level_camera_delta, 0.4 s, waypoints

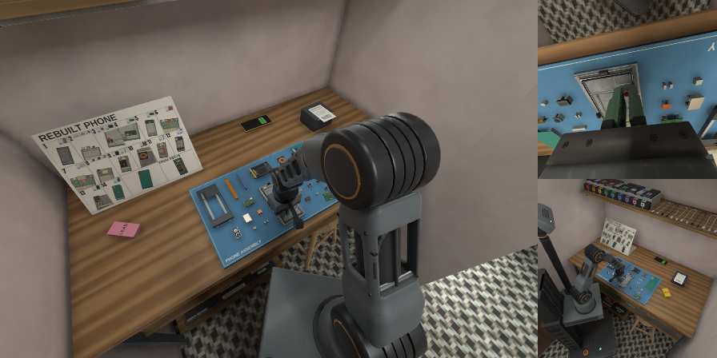R 49 648 356, 0 100 0, -86 0 -52, 9. Base. Head 10 53. Camera 696, 0 80 61, 100 0 0

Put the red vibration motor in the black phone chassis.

R500504500500500500498 B500500500
